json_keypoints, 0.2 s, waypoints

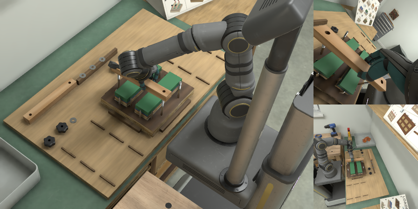R 336 81 168, 0 0 -100, -2 -100 0, 24, tips 13 22 104, 18 58 105, 4 59 105. Base. Camera -244 928 1326, 34 -53 -78, -80 -59 6
{"arm": {"points": [336.7, 81.6, 287.7, 336.5, 103.4, 167.7, 335.8, 59.4, 167.7], "thumb": [12.5, 21.8, 104.4], "index": [17.9, 58.1, 104.9], "middle": [4.0, 58.7, 105.2]}, "base": [0.0, 0.0, 0.000]}

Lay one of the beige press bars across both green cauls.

{"arm": {"points": [335.1, 81.7, 286.7, 336.5, 95.8, 166.6, 335.9, 66.7, 166.7], "thumb": [16.4, 51.8, 92.4], "index": [17.0, 40.0, 98.4], "middle": [4.2, 47.0, 101.2]}}
